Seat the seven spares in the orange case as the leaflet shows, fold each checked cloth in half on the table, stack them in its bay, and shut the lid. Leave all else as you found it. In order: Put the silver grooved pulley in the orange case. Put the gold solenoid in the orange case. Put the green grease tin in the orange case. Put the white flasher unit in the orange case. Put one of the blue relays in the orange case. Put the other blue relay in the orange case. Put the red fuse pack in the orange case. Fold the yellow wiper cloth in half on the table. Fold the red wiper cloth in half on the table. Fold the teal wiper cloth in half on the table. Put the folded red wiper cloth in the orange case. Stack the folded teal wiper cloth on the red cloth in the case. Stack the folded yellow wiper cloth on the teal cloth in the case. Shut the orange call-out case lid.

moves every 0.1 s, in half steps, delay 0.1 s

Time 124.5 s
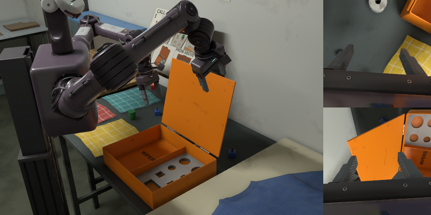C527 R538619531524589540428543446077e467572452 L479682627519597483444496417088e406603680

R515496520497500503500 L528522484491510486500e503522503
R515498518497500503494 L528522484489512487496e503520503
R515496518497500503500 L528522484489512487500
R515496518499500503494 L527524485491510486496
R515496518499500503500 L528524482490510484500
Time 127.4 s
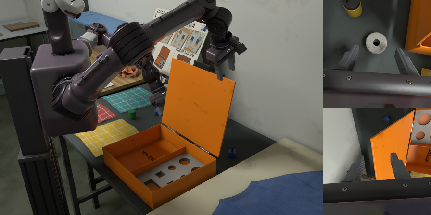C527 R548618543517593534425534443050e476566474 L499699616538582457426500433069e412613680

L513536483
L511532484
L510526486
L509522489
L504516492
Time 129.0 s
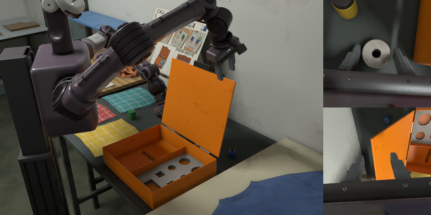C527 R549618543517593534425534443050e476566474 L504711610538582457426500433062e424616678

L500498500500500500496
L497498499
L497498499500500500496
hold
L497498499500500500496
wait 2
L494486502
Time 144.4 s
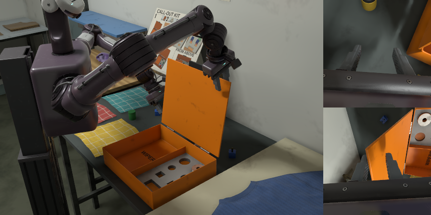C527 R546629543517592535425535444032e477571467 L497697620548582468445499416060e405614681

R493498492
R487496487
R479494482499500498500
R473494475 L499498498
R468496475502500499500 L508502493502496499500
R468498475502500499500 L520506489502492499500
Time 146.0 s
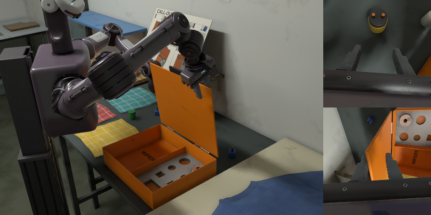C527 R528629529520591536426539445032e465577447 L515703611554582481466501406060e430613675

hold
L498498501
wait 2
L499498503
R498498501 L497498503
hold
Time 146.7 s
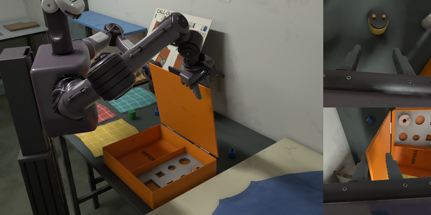C527 R527630529520591536426538445032e465577446 L515703611554582481467500406060e431613675

L498498501
hold
hold
L506506494500500500503
L516512486500500500507
L527516480
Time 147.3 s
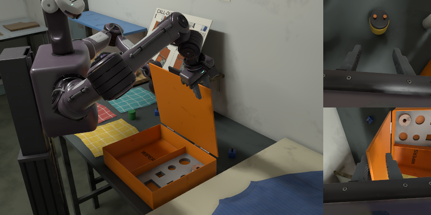C527 R527629529520591536426538445032e465577447 L516704611554582481467500406060e432613674

L533520478500500500510
L533520480
L532514483
L530508490
L528506495
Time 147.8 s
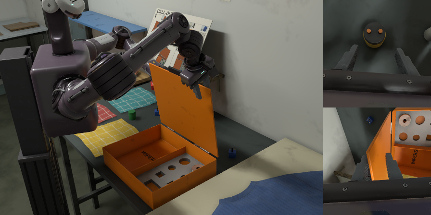C527 R527630529520591536426538445032e465577447 L525709606554582481467500406070e442616669

L527506497
L525504500
L521502499
L513500500
L504498501
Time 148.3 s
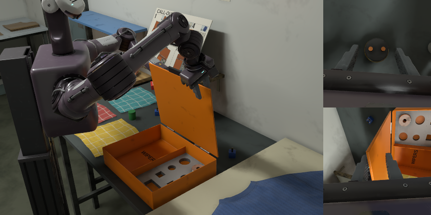C527 R527629529520591536426538445032e465577447 L532711605554582481467500406070e447617665

L500498500
L498498501500500500496
hold
hold
hold
L497498499499500498496
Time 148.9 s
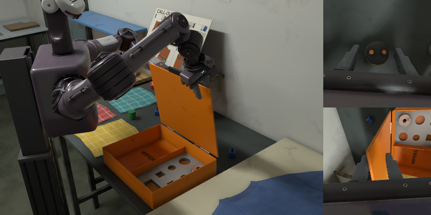C527 R527629529520591536426538445032e465577447 L533711605554582481467500406066e448617665

hold
L498500501500500500496
hold
L497498499500500500496
hold
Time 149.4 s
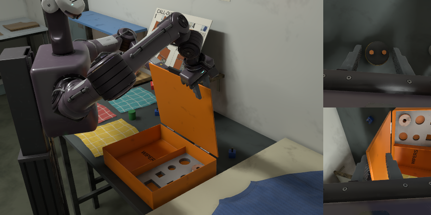C527 R527629529520591536426538445032e465577447 L533711605554582481467500406054e447617665

L498498501500500500496
hold
L498498501500500500496
hold
L498498501500500500496
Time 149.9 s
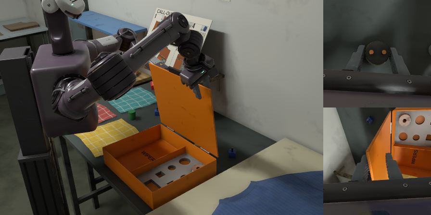C527 R527629529520591536426538445032e465577447 L533711605554582481467500406046e447617665

hold
L498498501500500500496
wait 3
L491496497
L484492495
L473486494
L463482498e483488512
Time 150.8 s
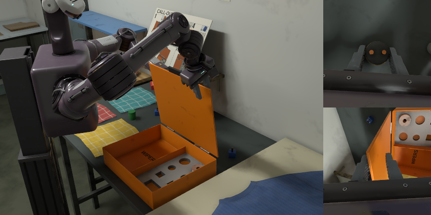C527 R527630529520591536426538445032e465577447 L531711605554582481467500406043e447617665

L453480505e475484519
L449478511
L444480517500502500500
L444476523500506500500
L446476527500512500500
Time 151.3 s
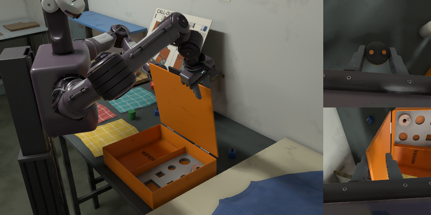C527 R527629529520591536426538445032e465577446 L519706607554582481466500406043e438614672

L446474529500516500500
R502498506 L444472529500516500500
R510496511 L446472529500516500500
R519496519 L449474525500518500500
R527496523 L449476523500520500500
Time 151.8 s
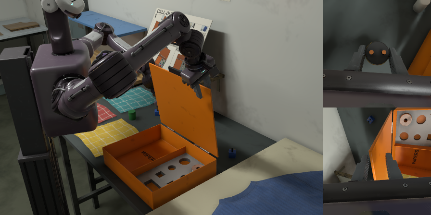C527 R528629531520591536426538445032e466576448 L505699615551582474454500411043e417612679

R529496524498498501500 L450478515503526503500
R531496523 L451480506504532505500
R531498523 L452482501504534507500
R531500523500502500500 L453480497506534506500
R531500523 L450480489506534506500
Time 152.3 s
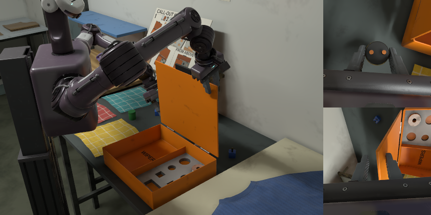C527 R537629537519592535426537444032e472573457 L491694619540584464433500426043e402613681

R529500524499500503500 L449478481506532506500
R528502522 L447474469508528506500
R530504521 L449472460511522507500
R530506521500500500500 L452472451511522507500
R528508520e517496545 L460474444511520507500e547468497
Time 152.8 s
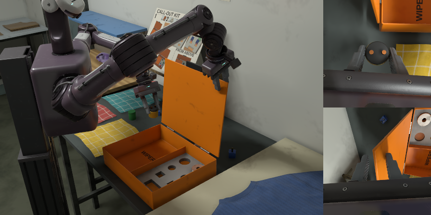C527 R546629544517592535425535444032e478571468 L478688613524589462415500447043e400612681

R522506516500500500500 L478480434508510506500
R514504510 L497488427505498503500
R508502504 L516496421503490501500
L529502416501486502500
L535504416500484500500e616470451
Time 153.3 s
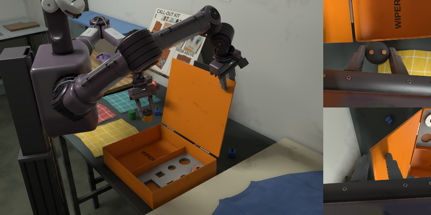C527 R552631548517592534425535443032e481571475 L474685595518592467412500452043e420604678

L537504420500482500500
L537504428499476496500
L536506437496470495500
L532504445496468493500
L532504451496466493500
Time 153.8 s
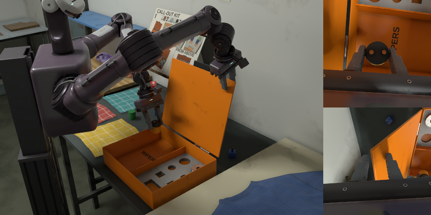C527 R552631548517592534425535444032e481571475 L484687574526592471424500435043e447599663

L531506454496464493500
L531506454496464493500e556500433
L531506454496466493500
L530506456497466492500
L530504456496464493500
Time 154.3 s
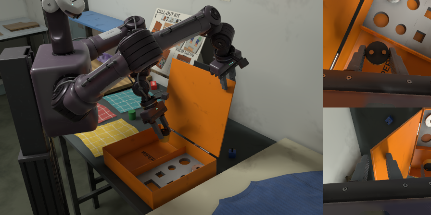C527 R552631548517592534425535444032e481571475 L493689561540589478449501414043e463600645

L528504457496464493500
L525510462496464493500
L522512465497464492500
L518516473498466494500
L515520480497466492500e514504423
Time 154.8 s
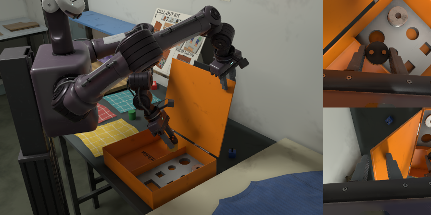C527 R552631548517592534425535444032e481571475 L501693549551586491481501402043e473603623

L511524488499464492500e509492419
L509522489499466492500e504494418
L506518492500474494500e501498439
L501512497501482496500e499500458
L500504500499490498500e499498477
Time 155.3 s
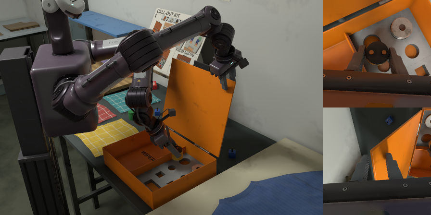C527 R552631548517592535425535444032e481571475 L505699545556582506511500401043e475604602

hold
L496496501500500500500
hold
hold
hold
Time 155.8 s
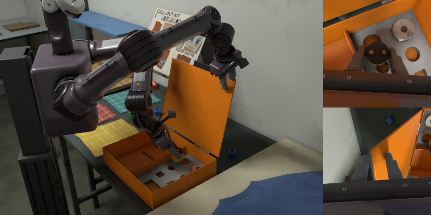C527 R552631548517592534425535444032e481571475 L505700545557582509516500401043e475603599

R497498503
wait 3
L504500507500492500500
L510506511500482500500
L517510513499474498500
L520510516499470498500
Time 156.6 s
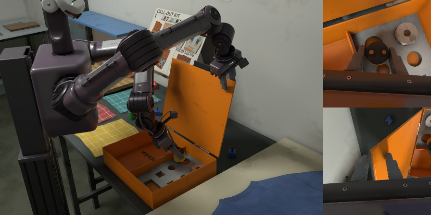C527 R552631548517592534425535444032e481571475 L507701546555582514524500403043e475604598

L520512516500470500500
L516512516500476500500
L509510509499488498500
L501506504
hold
